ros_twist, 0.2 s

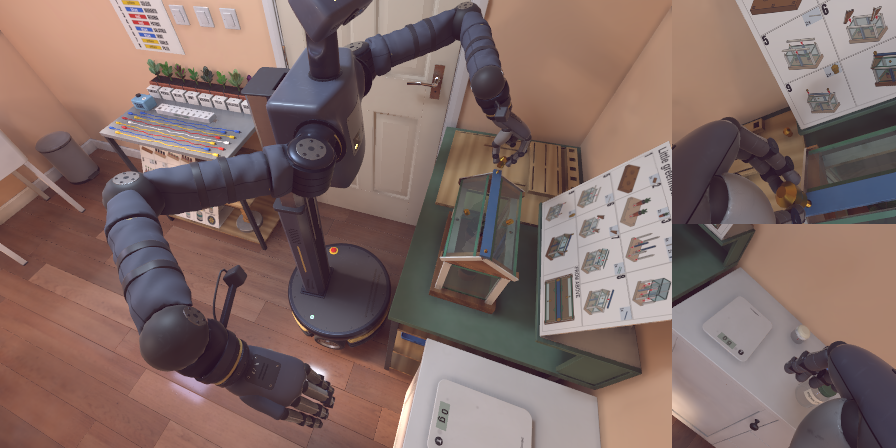R 161 -620 358, 0 0 -100, 100 0 0, 96, tips 15 -12 123, 21 106 124, 4 106 125, -13 107 122, -28 104 102. L 514 54 305, -5 -12 -99, -99 -15 7, 15, tips 15 -31 124, 23 -61 126, 6 -61 125, -10 -43 56, -22 -42 51. Base. Camera 299 -697 913, -22 57 -79, 96 27 -8

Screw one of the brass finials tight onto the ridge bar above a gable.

right_twist: {linear: {x: 0.000, y: 0.000, z: 0.000}, angular: {x: 0.00, y: 0.00, z: 0.00}}
right_gripper: {position: 0.096}
right_thumb: {thumb_x: 0.000, thumb_y: 0.000, thumb_z: 0.000}
right_index: {index_x: 0.000, index_y: 0.000, index_z: 0.000}
right_middle: {middle_x: 0.000, middle_y: 0.000, middle_z: 0.000}
right_ring: {ring_x: 0.000, ring_y: 0.000, ring_z: 0.000}
right_little: {little_x: 0.000, little_y: 0.000, little_z: 0.000}
left_twist: {linear: {x: 0.014, y: 0.009, z: -0.036}, angular: {x: -0.38, y: 0.30, z: 0.00}}
left_gripper: {position: 0.000}
left_thumb: {thumb_x: 0.000, thumb_y: 0.000, thumb_z: 0.000}
left_index: {index_x: 0.000, index_y: 0.000, index_z: 0.000}
left_middle: {middle_x: 0.000, middle_y: 0.000, middle_z: 0.000}
left_ring: {ring_x: 0.000, ring_y: 0.000, ring_z: 0.000}
left_little: {little_x: 0.000, little_y: 0.000, little_z: 0.000}
cmd_vel: {linear: {x: 0.000, y: 0.000}, angular: {z: 0.00}}
